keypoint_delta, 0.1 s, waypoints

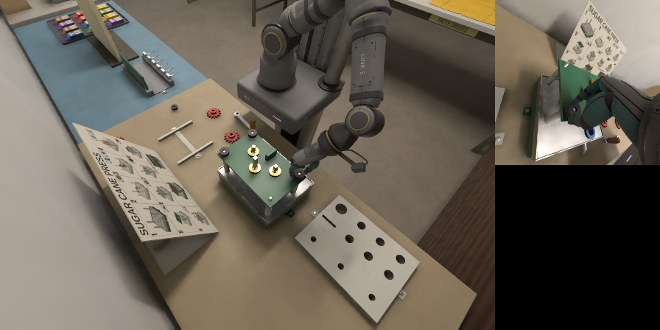R 142 544 327, -1 100 -1, -100 -1 -4, 12, tips 5 21 104, 13 55 106, 6 38 52. Base. Camera 718, 0 83 55, 100 1 0

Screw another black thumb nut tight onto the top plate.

R500499501506499500497499500t501498500i501502500m500500500 B500499500
